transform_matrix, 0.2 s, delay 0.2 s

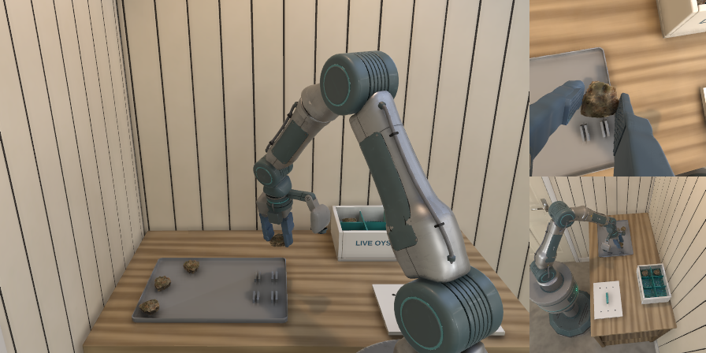R 425 409 145, 30 -4 -95, -12 -99 0, 44. Base. Camera -646 42 755, 87 35 -35, 37 -93 -2
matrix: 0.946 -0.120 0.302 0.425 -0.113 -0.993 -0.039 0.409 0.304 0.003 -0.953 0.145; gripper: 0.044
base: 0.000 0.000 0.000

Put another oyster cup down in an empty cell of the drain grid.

matrix: 0.810 -0.528 0.257 0.507 -0.499 -0.849 -0.172 0.318 0.309 0.012 -0.951 0.156; gripper: 0.035
